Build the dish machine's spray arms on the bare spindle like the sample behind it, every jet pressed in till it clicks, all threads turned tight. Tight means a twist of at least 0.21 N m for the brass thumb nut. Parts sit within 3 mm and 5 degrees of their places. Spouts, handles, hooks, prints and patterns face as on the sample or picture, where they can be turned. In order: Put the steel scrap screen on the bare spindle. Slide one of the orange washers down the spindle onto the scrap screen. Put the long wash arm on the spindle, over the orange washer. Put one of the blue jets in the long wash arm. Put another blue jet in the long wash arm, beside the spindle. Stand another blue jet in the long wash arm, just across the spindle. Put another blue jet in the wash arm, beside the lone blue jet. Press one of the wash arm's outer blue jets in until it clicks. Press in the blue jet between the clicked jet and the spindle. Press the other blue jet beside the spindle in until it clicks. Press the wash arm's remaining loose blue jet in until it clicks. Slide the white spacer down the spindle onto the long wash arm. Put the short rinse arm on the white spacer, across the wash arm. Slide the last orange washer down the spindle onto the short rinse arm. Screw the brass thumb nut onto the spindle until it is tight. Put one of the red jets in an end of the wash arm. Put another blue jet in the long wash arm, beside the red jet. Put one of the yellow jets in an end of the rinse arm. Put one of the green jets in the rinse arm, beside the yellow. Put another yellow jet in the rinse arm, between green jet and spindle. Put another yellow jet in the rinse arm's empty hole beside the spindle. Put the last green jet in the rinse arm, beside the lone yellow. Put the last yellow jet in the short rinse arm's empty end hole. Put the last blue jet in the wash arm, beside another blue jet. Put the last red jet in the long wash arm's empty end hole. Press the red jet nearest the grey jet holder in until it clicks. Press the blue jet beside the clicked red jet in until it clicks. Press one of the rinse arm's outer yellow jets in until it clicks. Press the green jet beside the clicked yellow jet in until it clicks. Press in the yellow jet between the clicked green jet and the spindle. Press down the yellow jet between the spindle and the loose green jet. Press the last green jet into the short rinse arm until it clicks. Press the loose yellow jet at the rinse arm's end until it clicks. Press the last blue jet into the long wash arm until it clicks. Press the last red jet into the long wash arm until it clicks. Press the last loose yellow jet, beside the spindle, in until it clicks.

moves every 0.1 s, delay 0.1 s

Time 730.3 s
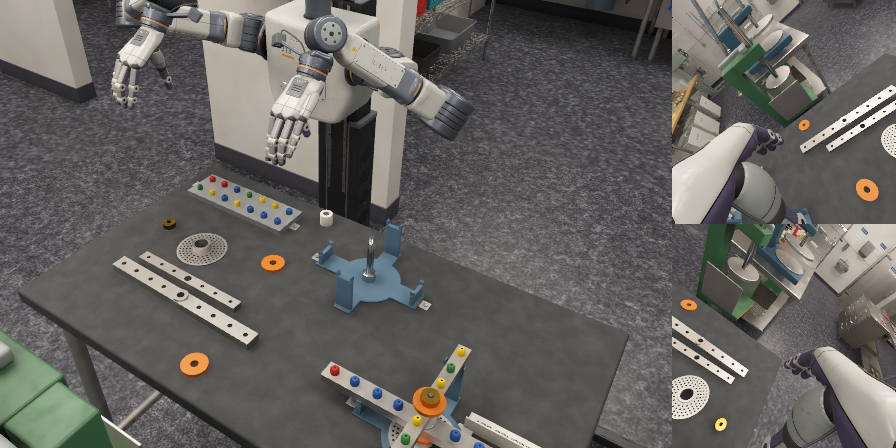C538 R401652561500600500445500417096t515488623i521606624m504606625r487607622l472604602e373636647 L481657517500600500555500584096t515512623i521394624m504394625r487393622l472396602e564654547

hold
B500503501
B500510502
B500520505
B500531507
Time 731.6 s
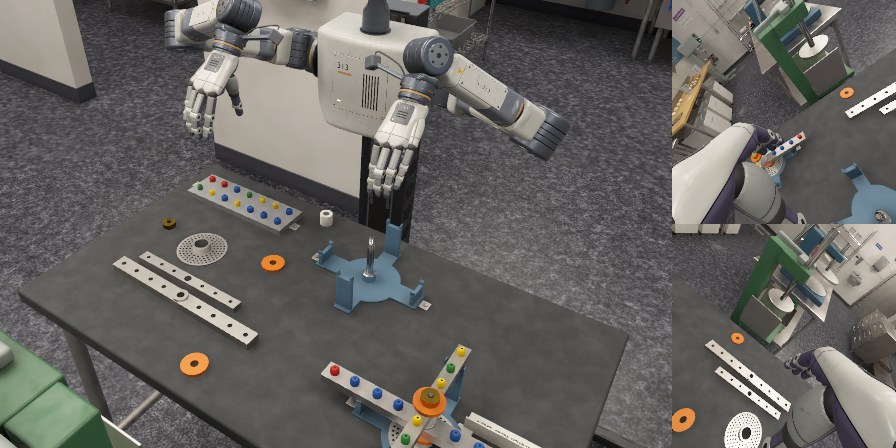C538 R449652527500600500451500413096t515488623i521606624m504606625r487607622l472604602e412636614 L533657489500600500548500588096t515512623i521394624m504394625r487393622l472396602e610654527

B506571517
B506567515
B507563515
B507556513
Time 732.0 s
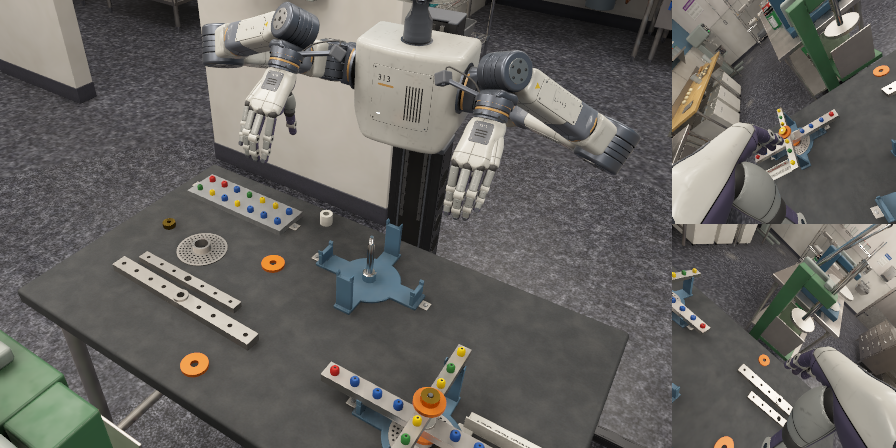C538 R479652508500600500455500411096t515488623i521606624m504606625r487607622l472604602e438636592 L565657474500600500544500590096t515512623i521394624m504394625r487393622l472396602e640654515

B506549512
B505540510
B504530508
B503521505
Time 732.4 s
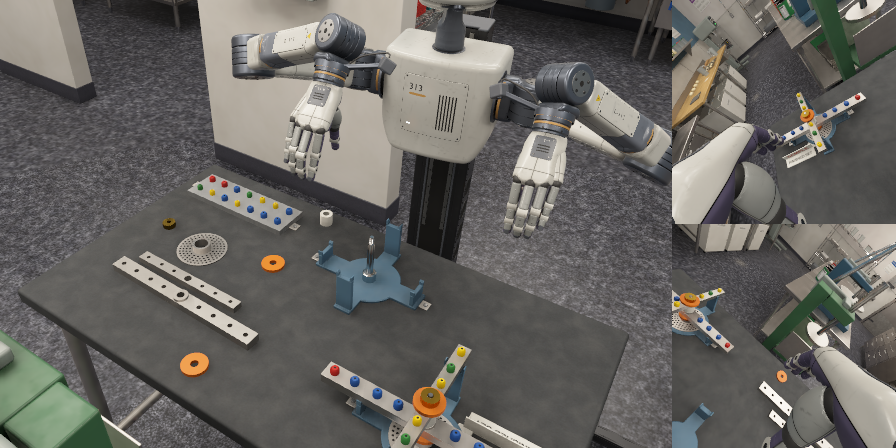C538 R500652494500600500458500409096t515488623i521606624m504606625r487607622l472604602e457636576 L586657463500600500541500591096t515512623i521394624m504394625r487393622l472396602e661654506

B502510502
hold
hold
hold
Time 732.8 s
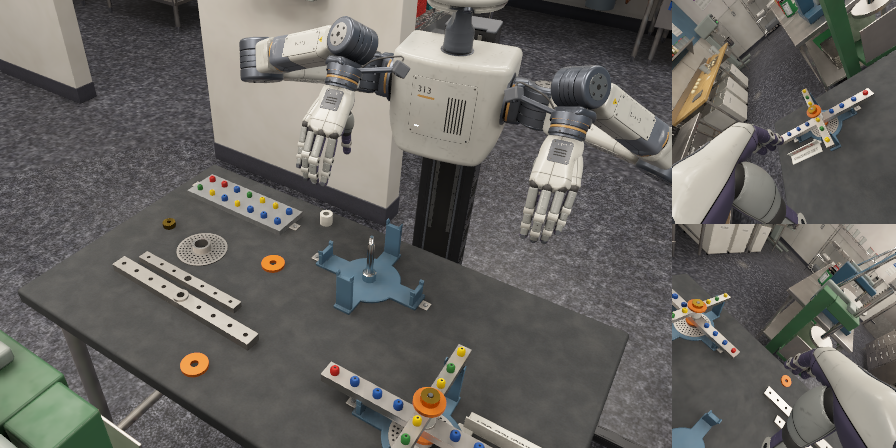C538 R503652492500600500459500409096t515488623i521606624m504606625r487607622l472604602e462636572 L590657461500600500541500591096t515512623i521394624m504394625r487393622l472396602e667654504

hold
hold
hold
hold
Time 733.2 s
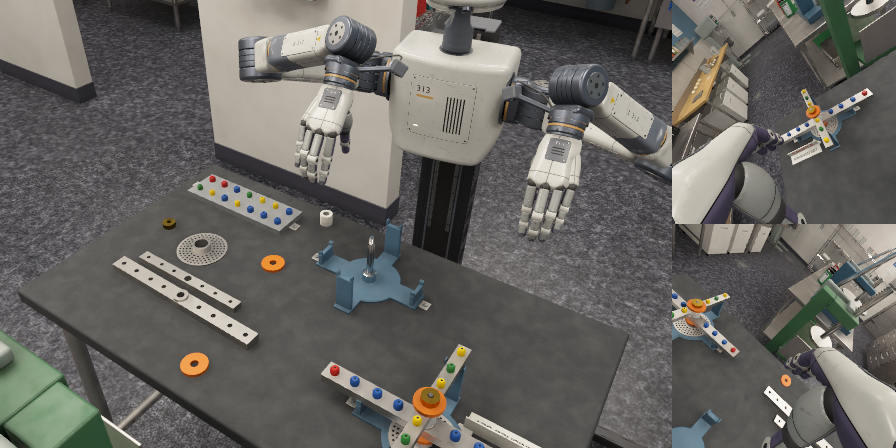C538 R503652492500600500459500409096t515488623i521606624m504606625r487607622l472604602e462636572 L590657461500600500541500591096t515512623i521394624m504394625r487393622l472396602e666654504

hold
hold
hold
hold
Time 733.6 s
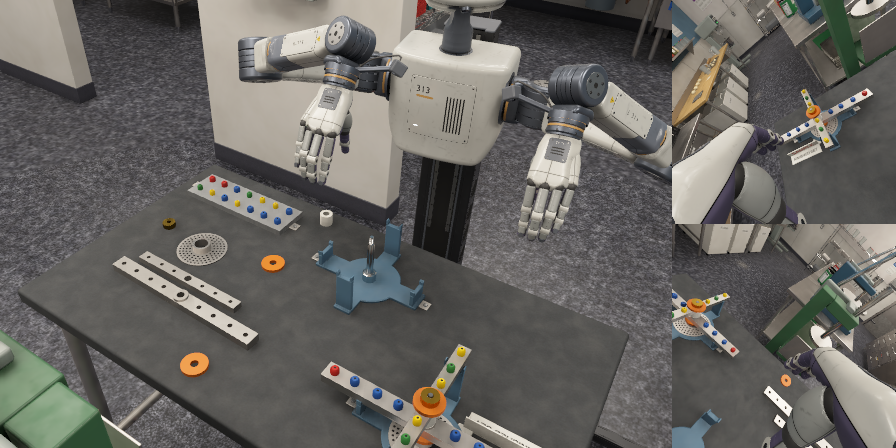C538 R503652492500600500459500409096t515488623i521606624m504606625r487607622l472604602e462636572 L590657461500600500541500591096t515512623i521394624m504394625r487393622l472396602e666654504

R500502500 L500502500
R500508500e500508500 L500508500e500508500
R500515500e500516500 L500515500e500516500
R500523500e500523500 L500523500e500523500
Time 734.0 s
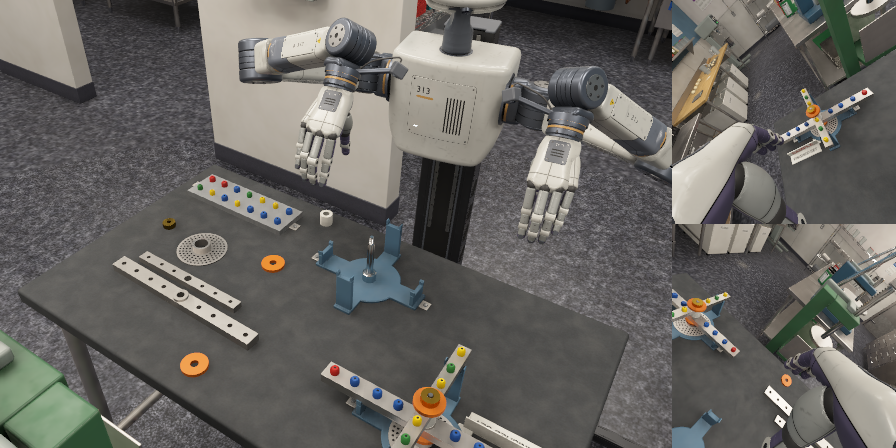C538 R503654492500600500459500409096t515488623i521606624m504606625r487607622l472604602e462637572 L590659462500600500541500591096t515512623i521394624m504394625r487393622l472396602e667654504

R500528499e499526500 L500528499e501525500
R500529500e499526500 L500529500e502526501
R500527500e499526500 L500527500e501525500
R500523500e500523500 L500523500e500524500
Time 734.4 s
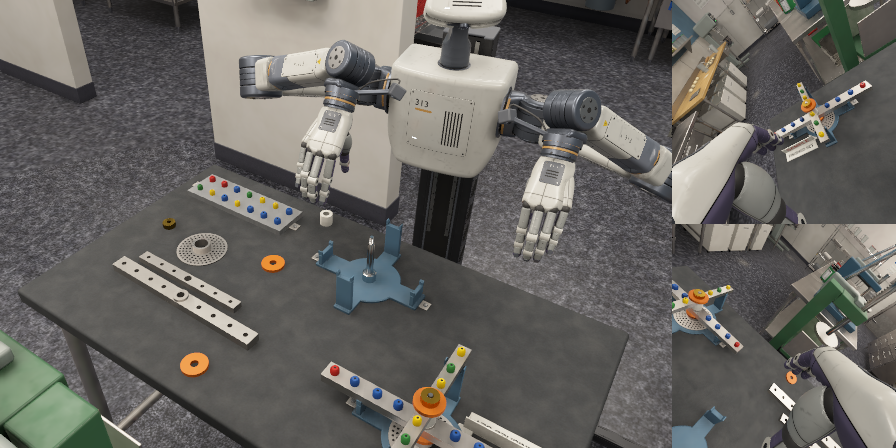C538 R503664492500600500459500409096t515488623i521606624m504606625r487607622l472604602e462646572 L590669461500600500541500591096t515512623i521394624m504394625r487393622l472396602e667664504

R500522500e500523500 L500522500e499523500
R500522500e500522500 L500522500e499523500
R500523500e500523500 L500523500e500523500
R500522500e500523500 L500523500e500523500
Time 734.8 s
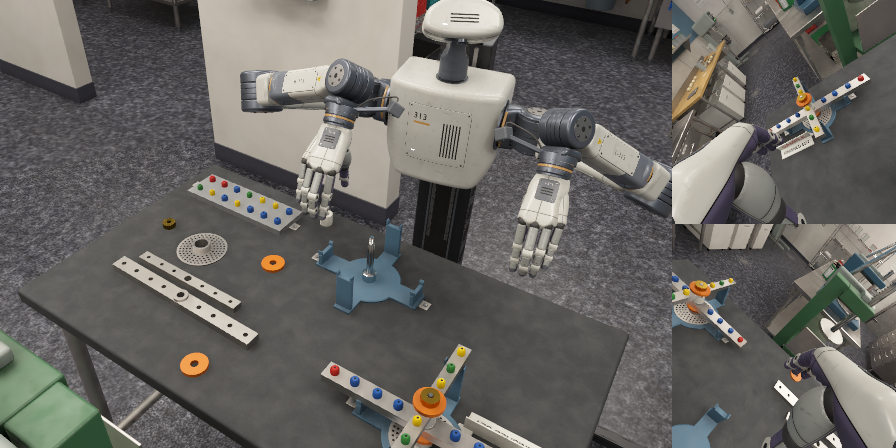C538 R503673492500600500459500409096t515488623i521606624m504606625r487607622l472604602e462655572 L590678461500600500541500591096t515512623i521394624m504394625r487393622l472396602e667672504

R500523500e500523500 L500523500e500523500
R500522500e500522500 L500522500e500522500
R500522500e500521500 L500521500e500521500
R500521500e500521500 L500521500e500521500
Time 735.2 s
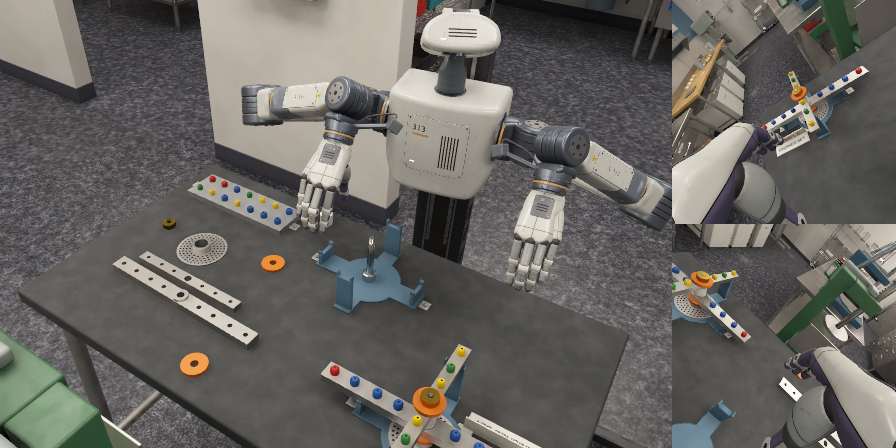C538 R503681492500600500459500409096t515488623i521606624m504606625r487607622l472604602e462664572 L590686461500600500541500591096t515512623i521394624m504394625r487393622l472396602e667681504

R500517500e501519500 L500518500e499519500
R500511500e502514500 L500511500e498515499
hold
hold
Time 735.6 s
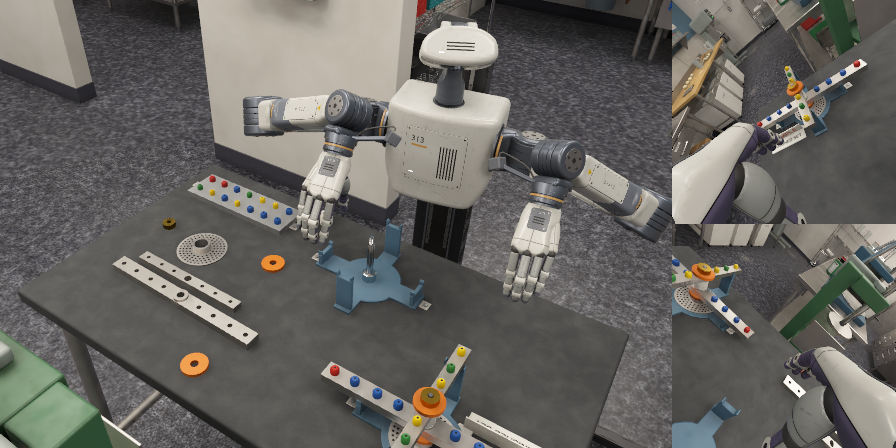C538 R503687492500600500459500409096t515488623i521606624m504606625r487607622l472604602e462671572 L590692461500600500541500591096t515512623i521394624m504394625r487393622l472396602e667688504

hold
L500501500
hold
hold
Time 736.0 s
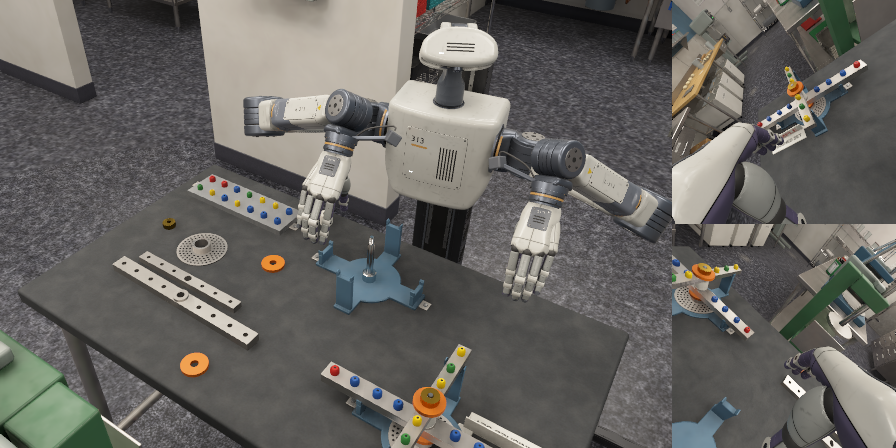C538 R503687492500600500459500409096t515488623i521606624m504606625r487607622l472604602e462671572 L590692461500600500541500591096t515512623i521394624m504394625r487393622l472396602e666689504

Ri499500500m500493500r500499500
Ri497500500m500467494r500480501l501492504
Ri495500500m501444473r501448487l503463506
Ri495500500m502448457r502437457l507439486
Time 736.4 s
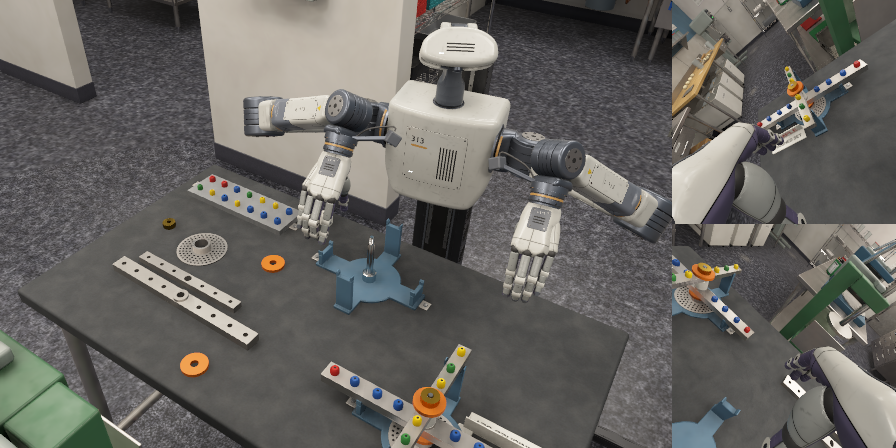C538 R503687492500600500459500409092t515488623i519606624m504585623r487595623l472600605e462671572 L590692461500600500541500591096t515512623i521394624m504394625r487393622l472396602e666689504

Rm501471460r502457447l506445457
Rr502485460l504473453
Rm501497492r501498486l501496471
Rm501500494r500500498l500501493
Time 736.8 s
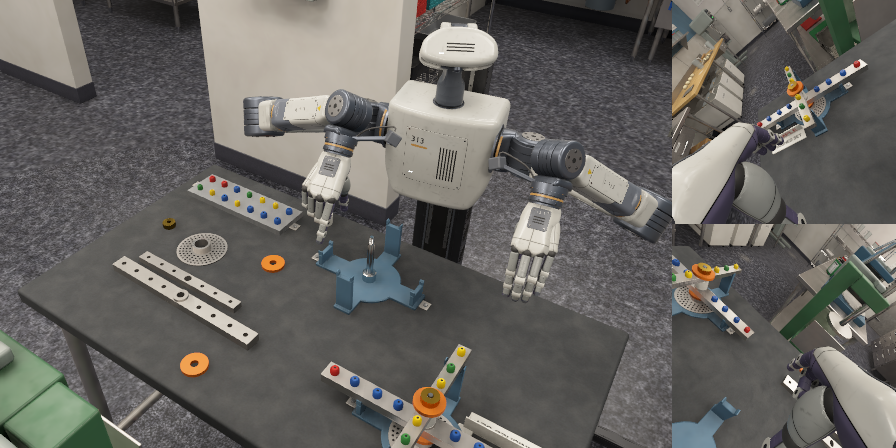C538 R503687492500600500459500409071t515488623i515605624m506544579r490540570l478538565e462671572 L590692461500600500541500591096t515512623i521394624m504394625r487393622l472396602e666689504

Rr500500497l501500497
Rm500501497l500500498
R498500501t500504501i500492501 L501500500
R488501506499499498500t500512502i500483502 L512500495
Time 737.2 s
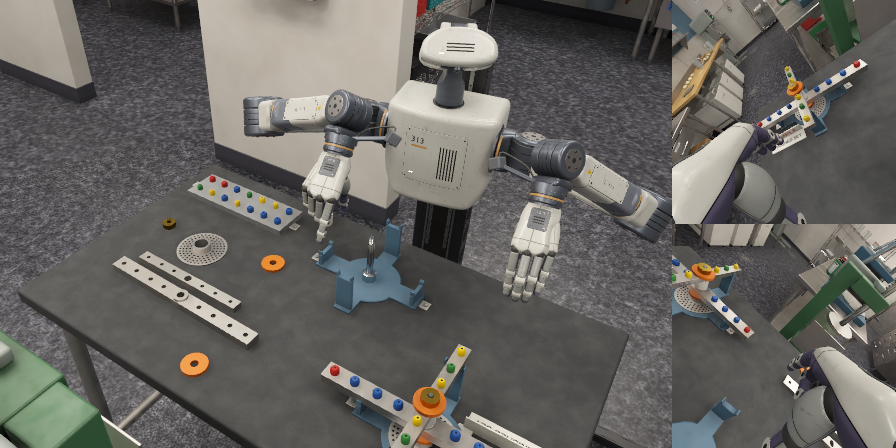C538 R503687492500600500459500409071t515488623i515605624m506544574r490540567l479539560e462671572 L590692461500600500541500591096t515512623i521394624m504394625r487393622l472396602e666689504

R475503513498499495500t500511501i500484501 L525500490
R461509520498499493500t500513500i500487500 L540500483
R453516525497498491500t500510500i500495500 L547500481
R449522527497497490500t500503500i500495500 L547500481
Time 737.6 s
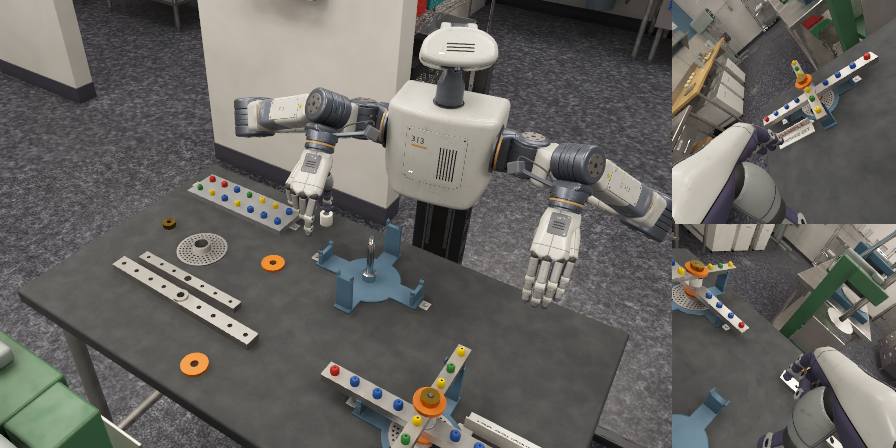C538 R493689497506600498460500408047t515502624i515586625m506544574r490540566l479539560e456675579 L600692457500600500541500591096t515512623i521394624m504394625r487393622l472396602e671690506

R449525527497497490500t501520499i502479498m500500498r500501498l500500498e467530553 L538500485
R449526527497498491500t500506500i500494500m500499500r500500499l501500500e473527554 L522500491
R449526527497498491500t501526497i502479497m500500498r500501498l500500498e478526555 L509500496
R449526527497498490500t499494500i499512501m500500501r500500501l500500501e483525554
